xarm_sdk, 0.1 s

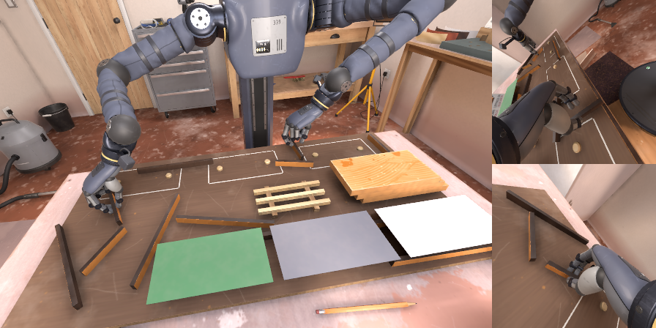R 491 -551 32, 0 0 -100, 33 -94 0, 5, tips 15 37 124, 24 56 125, 6 58 124, -10 40 64, -21 39 58. L 363 24 54, 0 0 -100, 7 100 0, 22, tips 15 -28 124, 24 -65 125, 6 -66 125, -10 -40 66, -21 -39 59. Base. Camera 965 -248 482, -77 12 -63, 20 98 -6
right.set_servo_cartesian([490.8, -550.7, 32.3, 180.0, -0.1, 19.4])
right.set_gripper_position(47)
right.move_thumb(14.8, 36.8, 123.7)
right.move_index(23.7, 56.5, 125.2)
right.move_middle(6.1, 57.8, 124.3)
right.move_ring(-10.2, 39.8, 64.0)
right.move_little(-21.1, 38.9, 57.5)
left.set_servo_cartesian([363.5, 23.7, 54.2, 179.8, 0.0, 176.2])
left.set_gripper_position(198)
left.move_thumb(14.7, -28.1, 124.0)
left.move_index(23.7, -65.2, 124.8)
left.move_middle(6.0, -65.6, 125.2)
left.move_ring(-9.7, -39.9, 65.9)
left.move_little(-21.2, -39.0, 59.3)
base.move(0.0, 0.0, 0.0)

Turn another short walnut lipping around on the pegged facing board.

right.set_servo_cartesian([490.8, -550.7, 46.2, 180.4, 0.2, 20.4])
right.set_gripper_position(0)
right.move_thumb(16.8, 53.8, 116.7)
right.move_index(21.7, 46.5, 121.2)
right.move_middle(6.1, 50.8, 120.3)
right.move_ring(-10.2, 39.8, 61.0)
right.move_little(-20.1, 39.9, 54.5)
left.set_servo_cartesian([363.5, 23.8, 54.2, 179.8, 0.0, 176.3])
left.set_gripper_position(201)
left.move_thumb(14.8, -28.3, 124.0)
left.move_index(23.7, -64.5, 124.8)
left.move_middle(5.9, -65.7, 125.2)
left.move_ring(-9.8, -39.9, 65.6)
left.move_little(-20.9, -39.0, 59.3)
